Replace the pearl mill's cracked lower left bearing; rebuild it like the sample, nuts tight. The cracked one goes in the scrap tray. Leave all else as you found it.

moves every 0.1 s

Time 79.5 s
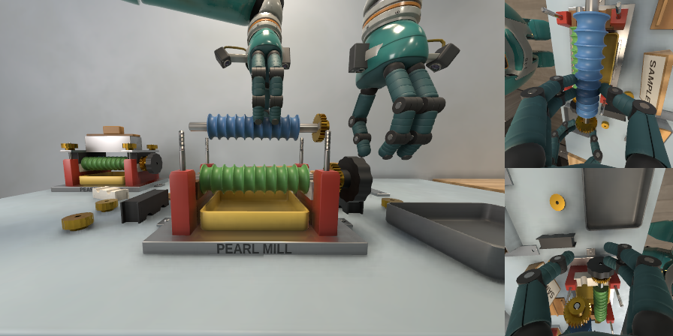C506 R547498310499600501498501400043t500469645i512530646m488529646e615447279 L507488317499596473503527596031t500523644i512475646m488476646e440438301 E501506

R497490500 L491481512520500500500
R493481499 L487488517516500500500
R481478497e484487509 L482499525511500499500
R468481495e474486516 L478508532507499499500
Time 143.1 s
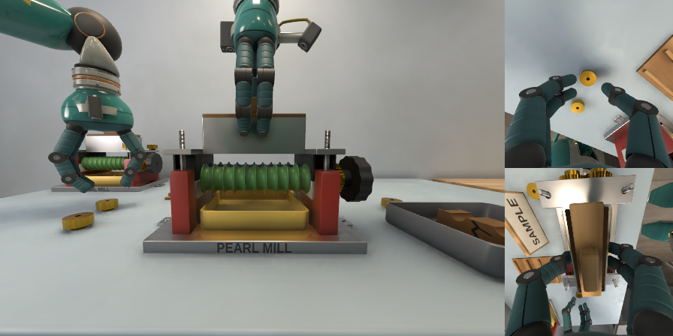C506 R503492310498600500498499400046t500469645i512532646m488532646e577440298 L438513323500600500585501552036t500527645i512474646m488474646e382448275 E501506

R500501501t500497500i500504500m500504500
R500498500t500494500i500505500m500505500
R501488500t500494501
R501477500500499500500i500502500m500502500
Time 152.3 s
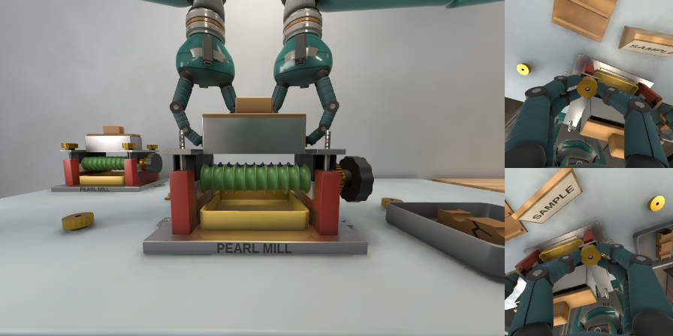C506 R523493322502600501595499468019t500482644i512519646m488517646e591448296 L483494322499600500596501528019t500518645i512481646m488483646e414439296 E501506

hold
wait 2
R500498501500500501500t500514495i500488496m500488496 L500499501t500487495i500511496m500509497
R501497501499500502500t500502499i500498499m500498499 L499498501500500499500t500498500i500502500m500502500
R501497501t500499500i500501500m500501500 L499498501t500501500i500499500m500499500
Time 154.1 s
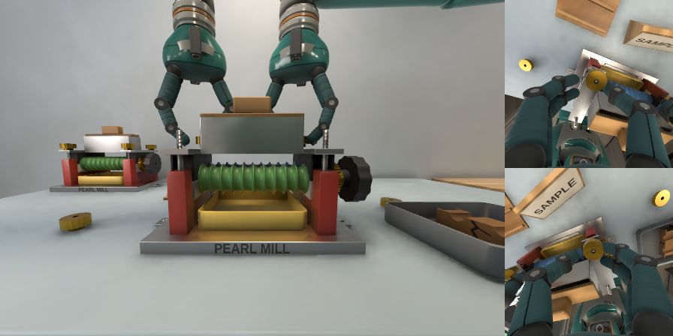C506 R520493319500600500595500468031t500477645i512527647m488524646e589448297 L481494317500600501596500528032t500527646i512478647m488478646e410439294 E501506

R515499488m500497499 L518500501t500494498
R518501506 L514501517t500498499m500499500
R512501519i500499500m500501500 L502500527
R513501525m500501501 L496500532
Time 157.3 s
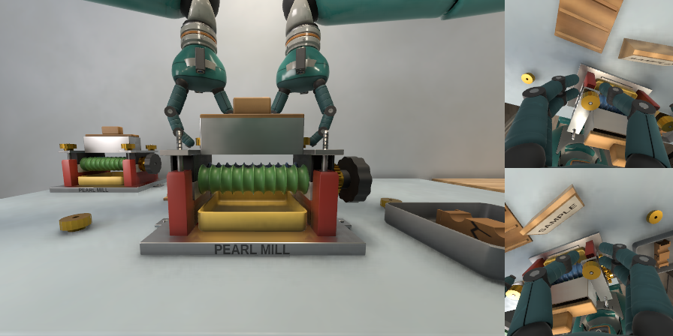C506 R523494330500600500595500468029t500477645i512523646m488523647e590450297 L479495326500600500596500528029t500524645i512478646m488478646e412441296 E501506

R485499480t500499500 L500500477
R491500472 L509500476m500499500
R493501471t500499500m500491498 L507500473t500495499e497494496
R503499478m500491498 L510500485t500493499e508494501
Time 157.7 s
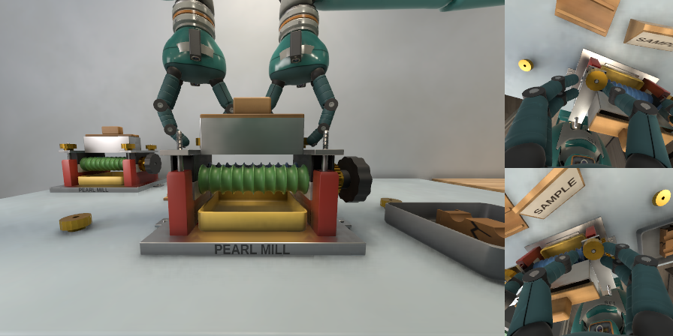C506 R520494319500600500595500468032t500476645i512527647m488524647e589449297 L481495317500600500596500528032t500527646i512477646m488477646e410440294 E501506

R515499488i500496500m500497499 L518500502t500493499
R518501505i500496500m500500501 L514500518t500498500
R513502519i500499500m500501500e504500498 L502500527t500501500
R513501525m500501500 L496501532i500506499
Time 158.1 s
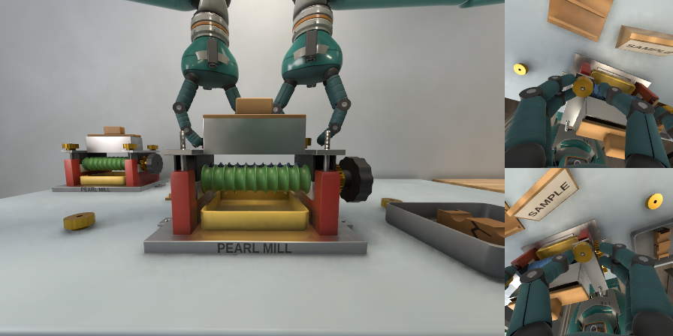C506 R526493322500600500595500468035t500471646i512523647m488522647e594449295 L485495324500600499596500528033t500523645i512474647m488473647e416440297 E501506

R516502524t500506499 L496501530i500506499m500502500
R501502521t500507499 L488500512i500502500m500507499
R480500515 L478500490m500507499
R475499498t500501500 L484500479m500502500
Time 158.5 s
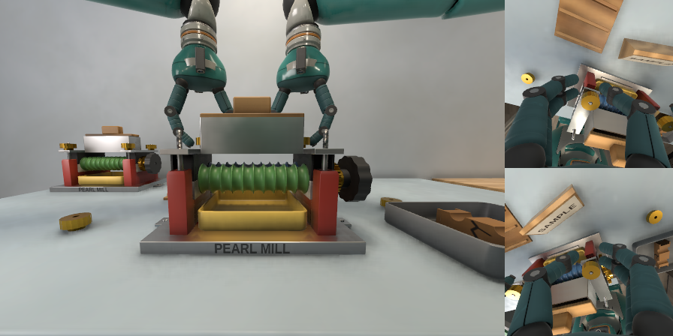C506 R523494329500600500595500468029t500477645i512523646m488523646e590449297 L479495326500600500596500528030t500524645i512477647m488478646e412441296 E501506

R485500483t500499500 L500500478
R495500483 L508500486m500499500
R498500491m500491499 L504500491t500496499
Rm500491499 Lt500495499
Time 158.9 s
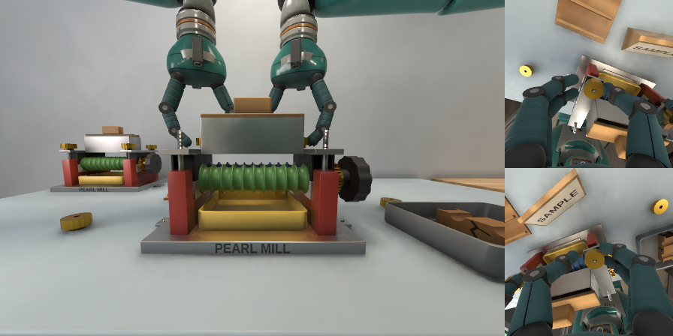C506 R522494325500600500595500468033t500476646i512523646m488529647e589449297 L480495322500600500596500528035t500529646i512477647m488477646e410441295 E501506

Rm500490499 Lt500494499
Rm500489498 Lt500492499
R497500494m500488498 L499500495t500491498
R492500484m500487497 L498501485t500490498
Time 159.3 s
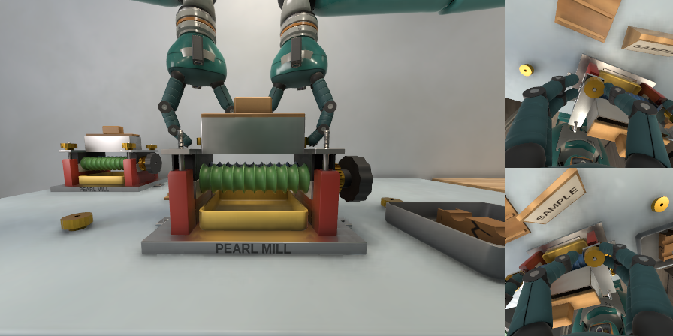C506 R521494323500600500595500468032t500476646i512524647m488526648e589449297 L481495320500600500596500528035t500529646i512477647m488477646e410441295 E501506

R496500479m500488497 L503501483t500489498e499494497
R509499482m500490497 L514500493t500488497
R518499494i500494499m500501500 L518500507
R515501512i500497500m500506502 L509501521t500499499
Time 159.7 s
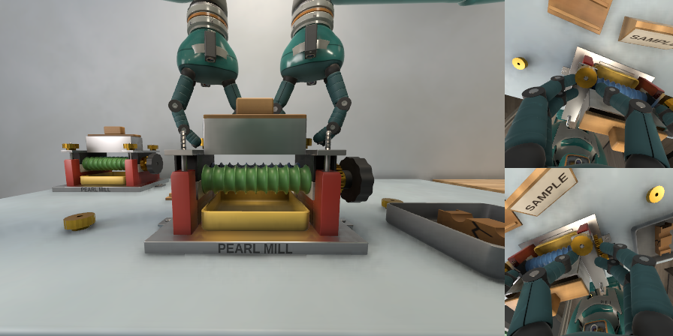C506 R525494318500600500595500468029t500474646i512523647m488517645e594449295 L486495319500600500596500528026t500518644i512473647m488477646e414439296 E501506

R511501522i500499500m500507502 L498500529t500505501
R516501526t500504499m500505501 L496500534
R512502523t500507499 L494500525t500505501
R491501520 L483500502m500507499
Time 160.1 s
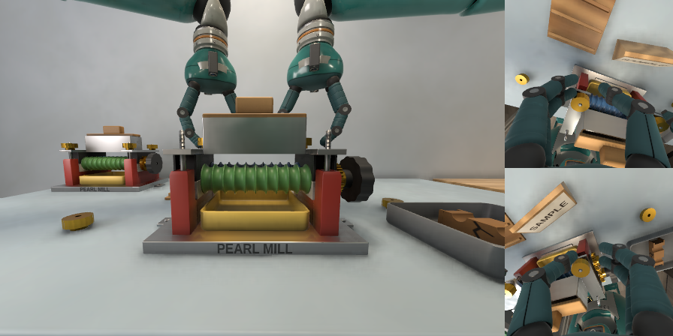C506 R528494328500600499595500468030t500476646i512523647m488523647e594450295 L483495329500600499596500528030t500523645i512477647m488475647e416441298 E501506

R475500509t500503499e476495509 L478500484
R478499490t500499500e488493503 L490500477m500501500
R489500476t500499500e499495499 L505500476
R491500470m500493499e502499499 L508500473t500498500
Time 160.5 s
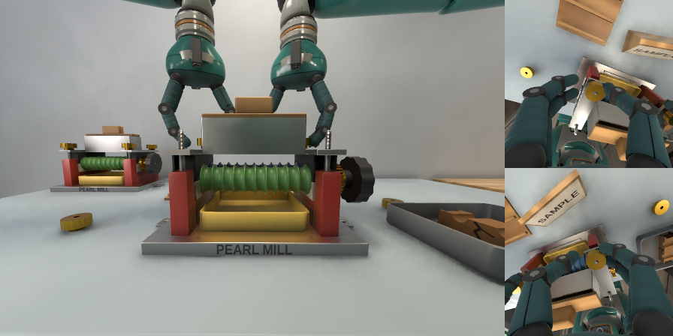C506 R521494323500600500595500468033t500476645i512523647m488529648e589448296 L480495320500600500596500528035t500530646i512477647m488477647e410441294 E501506

R496499473m500490498 L507501477t500494499
R509499481 L515500492t500493499
R517500495i500495499m500499500 L519500508t500493499
R516501512 L509500522t500498500
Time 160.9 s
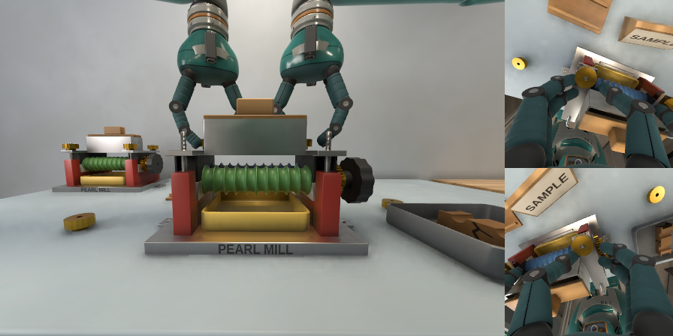C506 R525494318500600500595500468031t500474646i512523647m488522646e594449295 L486495319500600500596500528031t500523645i512473648m488477647e414440296 E501506

R512501521i500499500 L498500529t500501500
R516501525 L496501533e508502504
R512502524t500507499 L493501525i500504499
R492501520t500508499 L483500504m500508498
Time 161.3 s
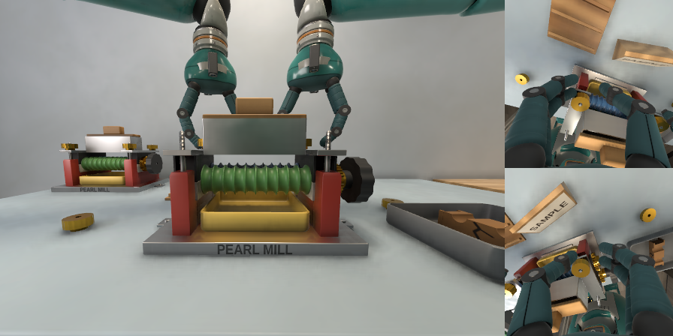C506 R528494328500600499595500468030t500475646i512523647m488522647e594450295 L483495329500600499596500528031t500524645i512477647m488475647e416441297 E501506

R475500508t500503499 L478500485i500501500
R478499490t500500499 L491500477i500499500m500501500
R489500477t500499500 L505500476i500499500
R491500470 L508500473
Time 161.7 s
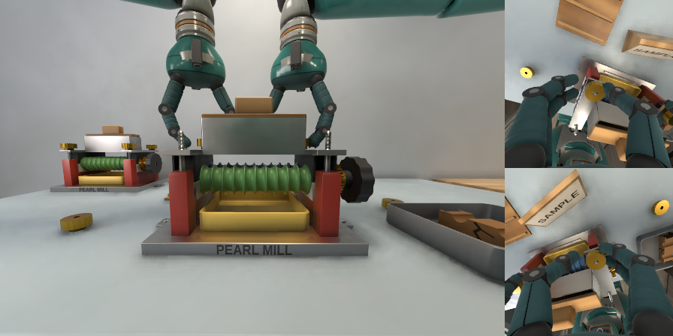C506 R521494323500600500595500468033t500477645i512523647m488529648e589450297 L480495321500600500596500528035t500529646i512477647m488477646e410440294 E501506

R496500473m500490498 L507501477t500494499
R509499480e515495492 L514500492t500493499
R518500495m500498500 L518500508t500494499
R516501512m500501500 L510500521t500499500
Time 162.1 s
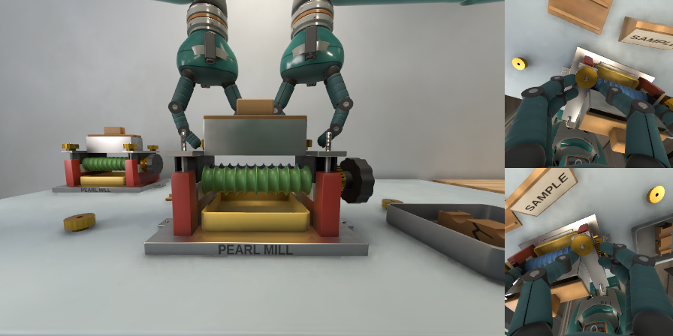C506 R525494318500600500595500468031t500475646i512523647m488522646e594449295 L486496319500600500596500528031t500523645i512473647m488477647e414440296 E501506

R511501522 L499501529
R516501526 L496501534i500506499
R512502523t500506499 L493501525t500501500i500505499
R492501520t500507498 L482501503i500502500m500508498e484497492
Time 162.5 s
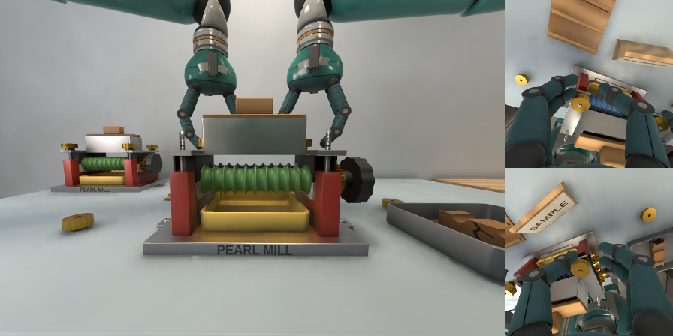C506 R528495328500600499595500468031t500475646i512523647m488523646e594450294 L483496329500600499596500528030t500524645i512477646m488475647e416442298 E501506

R476500508t500502499 L478500484m500504499e476494487
R478499490 L491499477m500501500e486496492
R488499477 L505500476
R491500470m500493499 L508500473
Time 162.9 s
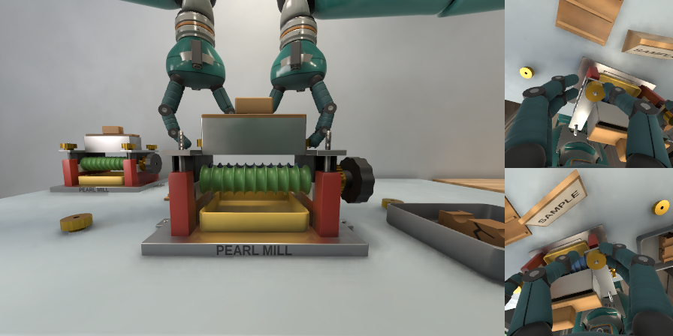C506 R521494323500600500595500468033t500477645i512523647m488530648e589449297 L480496320500600500596500528035t500529646i512477647m488477647e410440294 E501506

R497500473m500490499 L507500477t500494499
R509499481 L515500492t500493499
R517500495m500498500 L518501508t500494499
R516501512m500501500 L509500522t500499500
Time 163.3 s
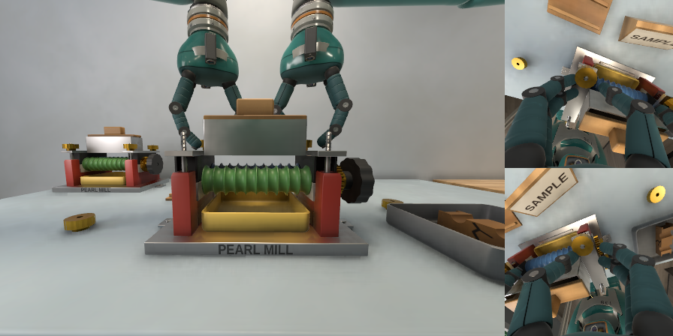C506 R525494318500600500595500468031t500475645i512523647m488522647e594449295 L486496319500600500596500528031t500523645i512473647m488477647e414440296 E501506

R512501521t500499501 L498500529t500501500
R516501525t500504500 L497501533
R512502525t500507499 L493501527i500504499
R492502521t500509499 L482501504i500501499m500508498
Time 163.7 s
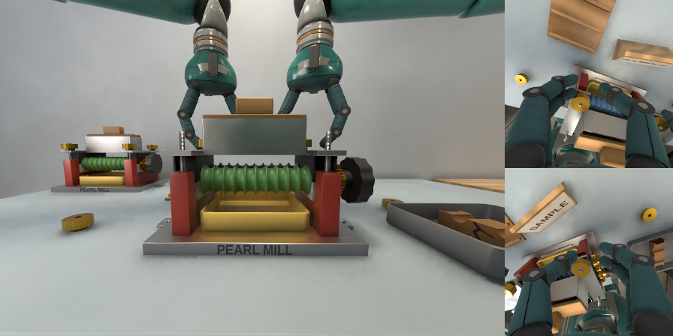C506 R528495328500600499595500468031t500475646i512523647m488523647e594451295 L483496329500600499596500528031t500524645i512477647m488475647e416442298 E501506

R476500508t500503499 L478500485
R478499489t500500499 L491499477i500499500m500501500e486494491
R489499477t500499500e501495498 L505500476
R491499471t500499500m500493499e502492497 L508500473
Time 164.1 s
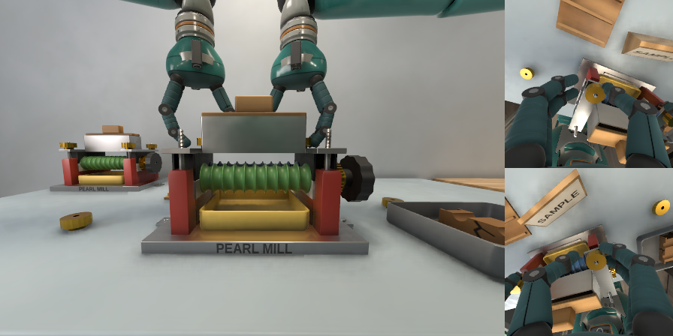C506 R521494324500600500595500468033t500477645i512523647m488529648e589449297 L480495321500600500596500529035t500529646i512477646m488477647e410440294 E501506

R496498473m500490498e507496496 L508500475t500495499
R509498480m500493498e515498493 L515498491t500493499
R517501495m500498499 L518501508
R516501513m500501500 L509500522t500499500
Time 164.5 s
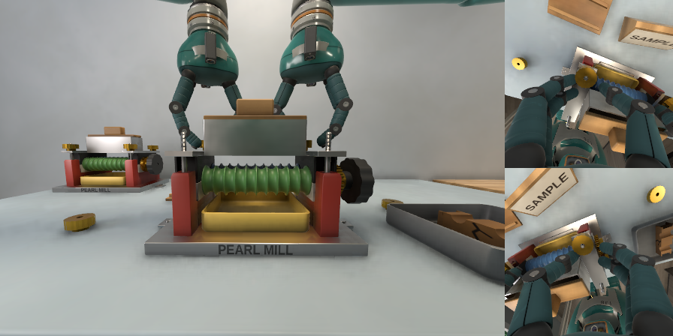C506 R525494318500600500595500468031t500475646i512523647m488521646e594449295 L486496319500600500596500528032t500523646i512472647m488477647e414439296 E501506

R512502522 L498501529i500502500
R516500525 L497500532t500501500i500507499
R512501524t500507499 L493500526
R492501520t500508499 L482500504i500501500m500508498
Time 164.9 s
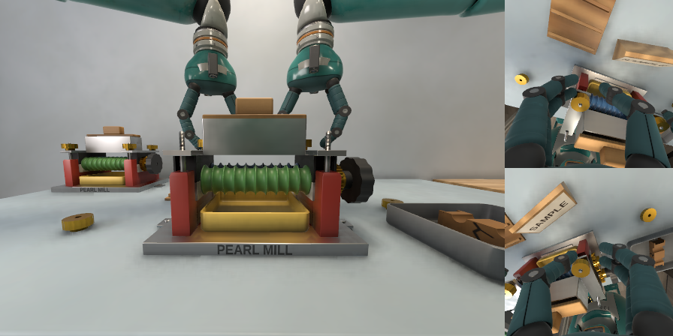C506 R528495328500600499595500468030t500475646i512523647m488523646e594450295 L483496329500600499596500528031t500524646i512477647m488475647e416442298 E501506

R475500508t500503500 L478500484
R478499490t500500499 L491500476m500501500
R491499482t500499500 L505500481
R497500487m500493499 L508500488
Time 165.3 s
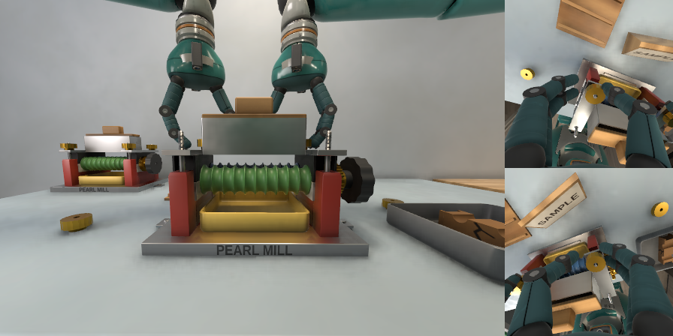C506 R522495325500600500595500468033t500477645i512523647m488530648e589450297 L480496322500600500596500529034t500528646i512477647m488477647e410441294 E501506

R497499493m500490499 Lt500496499
Rm500491499 Lt500494499
Rm500490498
R497500495m500489498 L499500495t500491498
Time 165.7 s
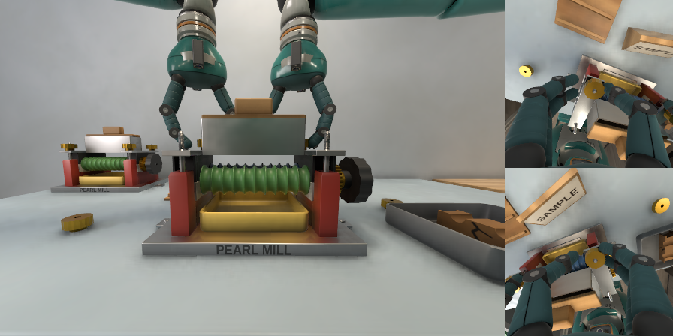C506 R522495324500600500595500468032t500476645i512523647m488528648e589450297 L481496321500600500596500528035t500529647i512477647m488477647e411441295 E501506

R493499484m500488497 L498500485t500491498
R496499479m500488497 L503500483t500490498e500494497
R509499482 L514501492t500488497
R518499494i500494498m500502500 L518500507
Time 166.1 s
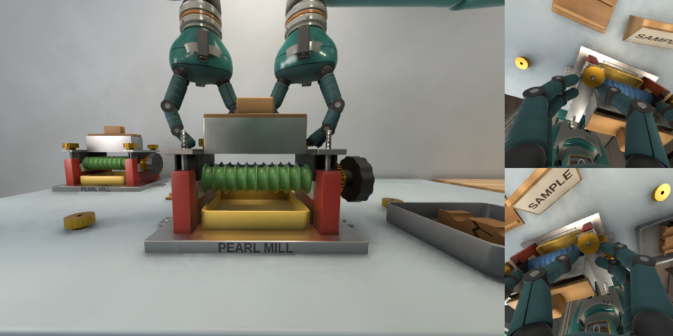C506 R523494318500600500595500468027t500476645i512524647m488516645e592450296 L485495317500600500596500528026t500520644i512477647m488477647e413439295 E501506

R516500512i500498499m500506501e509497495 L509500521t500499500
R505501518m500506502e498497500 L497500522t500504501
R495501514e492501504 L493500508t500505502i500506499
R493501506t500503499i500496501m500497501 L494501499501496500500t500497501i500501499
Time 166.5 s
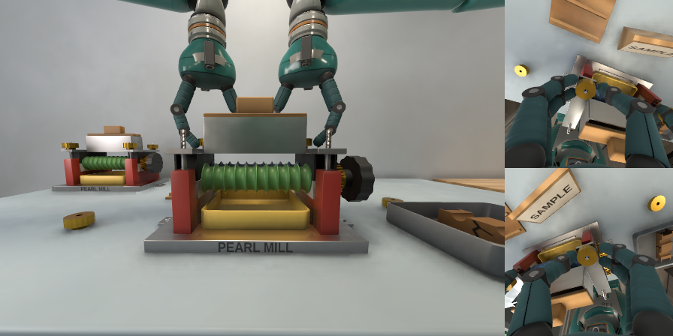C506 R524494323500600500595500468031t500475646i512522646m488522647e593449296 L484495323500600500596500529029t500522645i512476647m488476647e415440296 E501506

R495499501m500495500 L498499497501489500500t500496500
R498499500501501500500i500496500m500494500 L499500498500488500500t500495500
R500500500501502500500t500501500m500499500 Lt500497499i500504500m500505499
R500500500500503500500t500511497i500493497m500492497 L499500500500500500500t500484493i500515496m500514495
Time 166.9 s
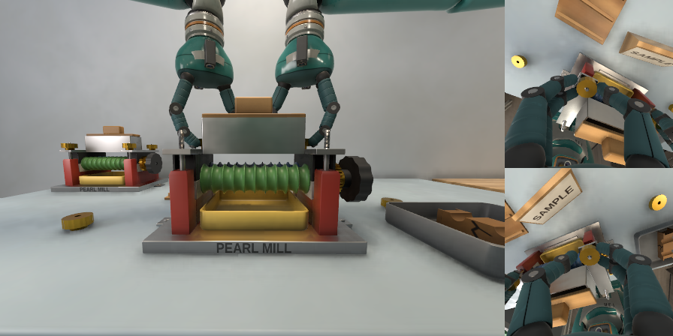C506 R523494323500600501594500466027t500475646i512518647m488520647e591449296 L483495322500600500592500540024t500519646i512477646m488479647e414439296 E501506

R500500500500503500500t500525490i500482493m500481492 L499500500500504500500t500470484i500526491m500525490
R499500500500507500500t500536480i500473487m500470485 L499500500500507500500t500464477i500529487m500529487
R499500500500513500500t500535478i500472485m500468483 L499499500500512500500t500462474i500528486m500530485
R499499500500513500500t500531483i500476488m500470486 L499499500500514500500t500464475i500526487m500528486
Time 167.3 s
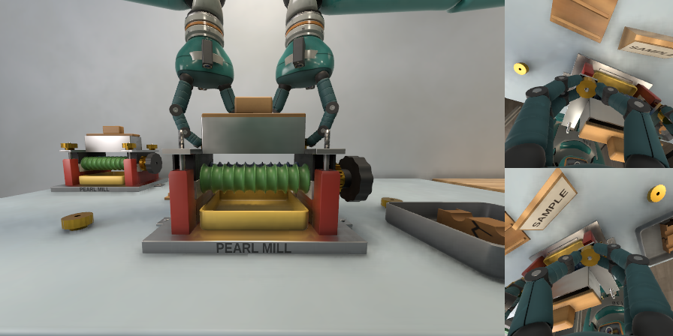C506 R523494323500600500589500454017t500482643i512514645m488518646e591449296 L483495322500600500596500528017t500516644i512482645m488482645e413440296 E501506

R499499500500508500500t500531483i500475489m500469486 Lt500465477i500526488m500528487
Rt500534479i500473486m500466483 L499499500500503500500
Rt500536478i500471485m500465482
hold
R499499500500505500500 L498499500501505500500
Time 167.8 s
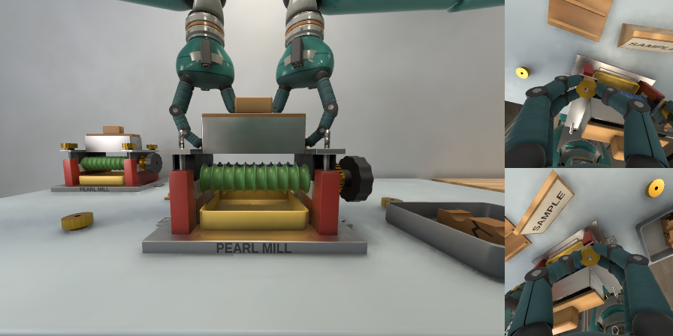C506 R523494323500600500587500450017t500482643i512514645m488519646e591449296 L484495322500600500597500524017t500516644i512482645m488482645e414441296 E501506

R499499500500516500500 L498499500501512500500
R499499500500526500500 L498499500500518500500
R499499500500531500500 L498499500500521500500
R499499500500531500500 L498499500500521500500
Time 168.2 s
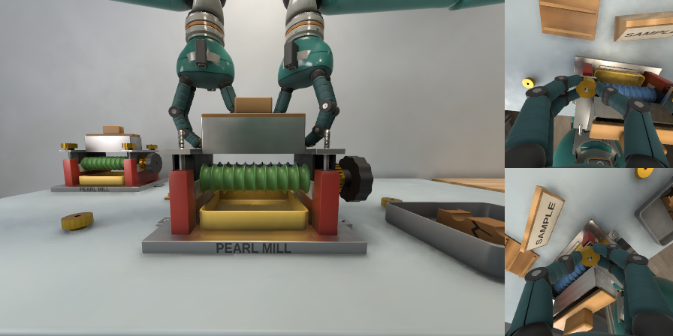C506 R523494323501600500567499425017t500482643i512513645m488519646e591448296 L484495322500600500600500502017t500516644i512482645m488482645e413442297 E501506

R498499500500529500500 L498499500500520500500e499501500
R498499500500523500500 L498499501500516500500
L498499502501509500500
R497499499500504501500i500475486m500463481 L498499502i500528486m500527487
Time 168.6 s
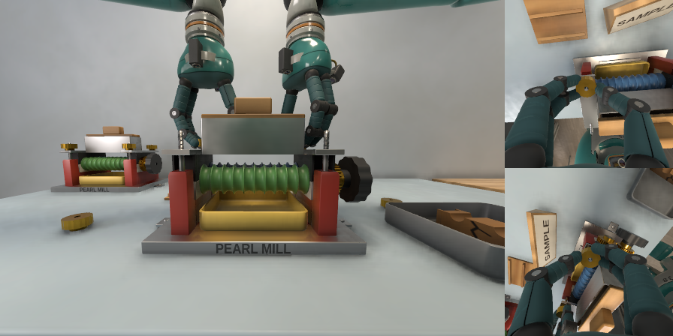C506 R524494323501600500541500409016t500482643i512511645m488519646e591447295 L483496321500600500599500483017t500516644i512481646m488483645e413442297 E501506

hold
Rt500535479i500477487m500464481
R495498499t500520491i500487494m500478492
Rt500502500i500499500m500498500
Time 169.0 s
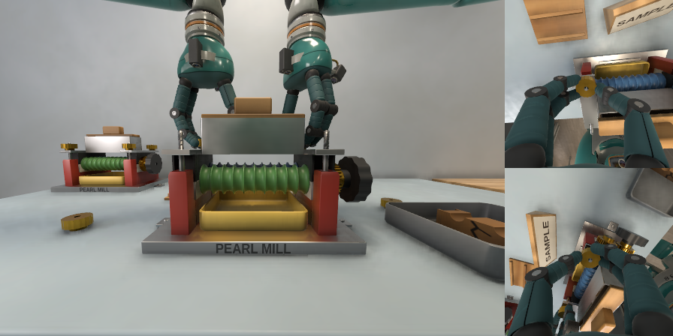C506 R524494323500600500539500408016t500482643i512510645m488520647e592447295 L483496321499600500599500483018t500516644i512481646m488482645e413442297 E501506

Rt500498500i500502500m500501500
R495498499501498500500t500497500i500503500m500502500
R496499499501489500500t500497499i500503499m500502499
R496499499500474500500t500494500i500509500m500505499e500500500 Li500530486
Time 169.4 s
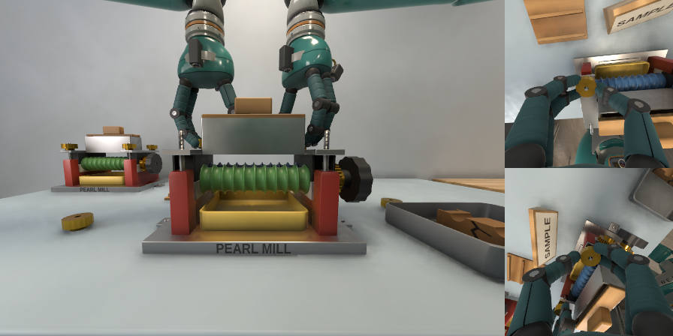C506 R524494323500600501549501413024t500478643i512516645m488523647e592447295 L484496321500600500599500483018t500516644i512481646m488483645e413442297 E501506

R497500499500464500500t500498500i500506499m500501499
R498501499500462500500t500501501i500505500
R499502499499470500500t500505502i500503501m500492500
R499501500500485500500t500500501i500500501m500498500
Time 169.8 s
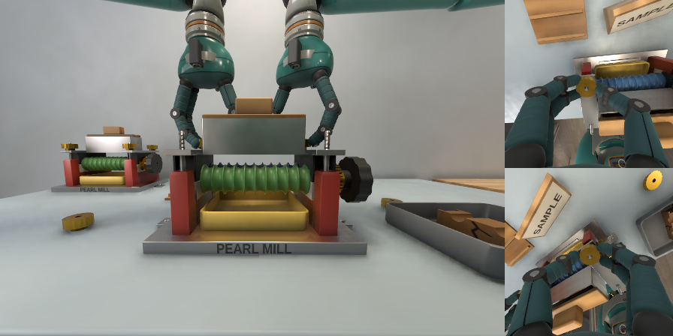C506 R523494323500600500584500445026t500479645i512522646m488522646e591448296 L484496321500600500599500483018t500516644i512481646m488483645e413442297 E501506

R500501501500496500500t500513495i500488497m500487496
Rt500527486i500475491m500478491
R500500501t500539475i500467484m500468484
R500499500500500500500t500537477i500470486
R499499500
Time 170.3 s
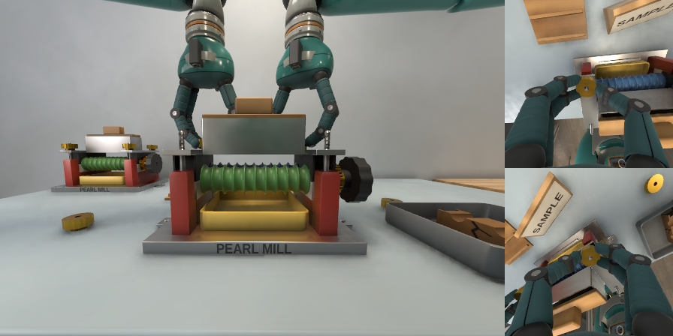C506 R523494323500600500584500446018t500482643i512516645m488518645e591449296 L484496321500600500599500483018t500516644i512481646m488483645e414442297 E501506

R499499500500501500500
R499499500500503500500m500470485
R499499500500503500500
R499499500500506500500
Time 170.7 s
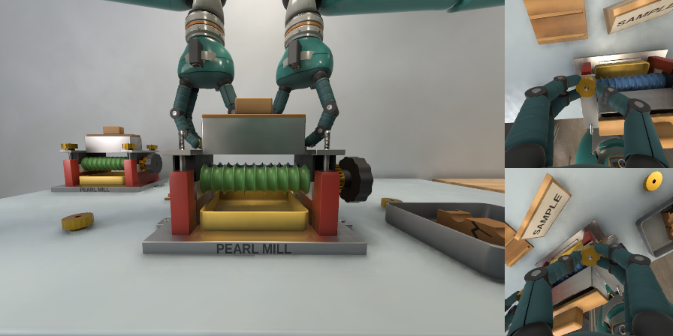C506 R523494323501600500582500443018t500482643i512516645m488518645e591449296 L484496321500600500599500483018t500516644i512481646m488483645e413442297 E501506

R499499500500512500500
R499499500500517501500
R499499500500519501500
R498499500500516500500
